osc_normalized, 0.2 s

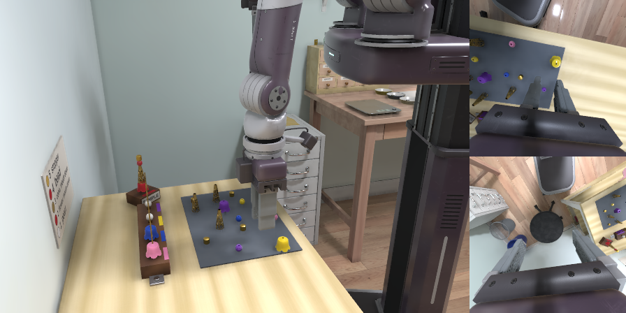R 321 -138 331, 0 0 -100, 0 100 0, 94. L 295 370 68, 0 0 -100, -33 94 0, 29. Base. Camera 285 980 431, 9 -92 -37, -100 -9 -2

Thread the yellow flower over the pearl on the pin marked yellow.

[0.000, 0.000, 0.000, 0.000, 0.000, 0.000, -1.00, -0.133, -0.004, -0.009, 0.000, 0.000, 0.000, 0.39, 0.000, 0.000, 0.000]
